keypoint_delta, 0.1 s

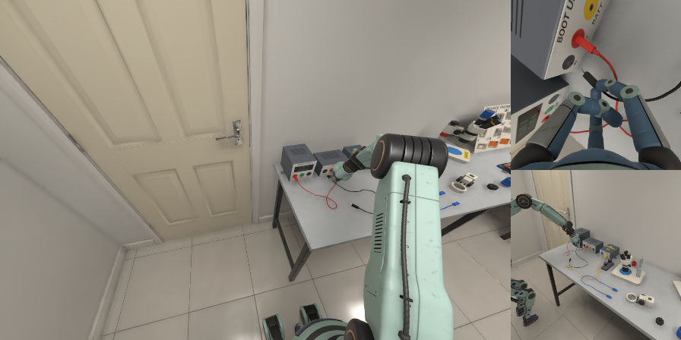R 416 676 629, -9 91 41, 19 42 -89, 13, tips 0 27 99, 7 5 146, -7 4 146. Base. Camera 1498, 0 70 71, 100 0 0

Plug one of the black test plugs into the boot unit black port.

R500503497501501495496491519t500501500i489499495m510499495 B500500500
